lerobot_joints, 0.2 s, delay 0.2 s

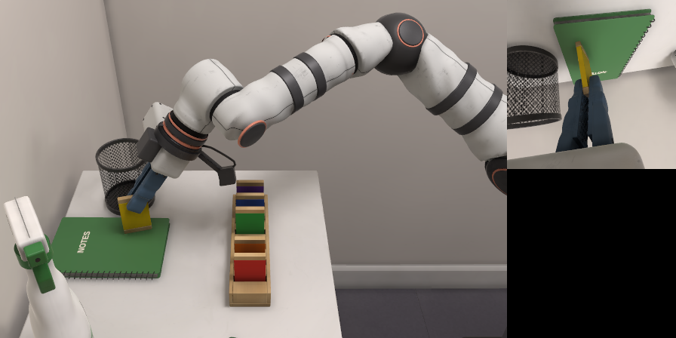R joints -20 129 78 115 -45 29, 505 -551 874, 50 -29 -81, 50 86 0, 6. Torso joints 501. Camera 815 -1 1420, -55 -55 -62, -71 71 0
{"j1.pos": -20.2, "j2.pos": 129.4, "j3.pos": 77.9, "j4.pos": 115.1, "j5.pos": -45.3, "j6.pos": 29.2, "grip.pos": 6, "t1.pos": 501.3}

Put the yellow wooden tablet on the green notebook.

{"j1.pos": -20.2, "j2.pos": 129.3, "j3.pos": 77.9, "j4.pos": 115.0, "j5.pos": -45.4, "j6.pos": 29.2, "grip.pos": 25, "t1.pos": 501.3}
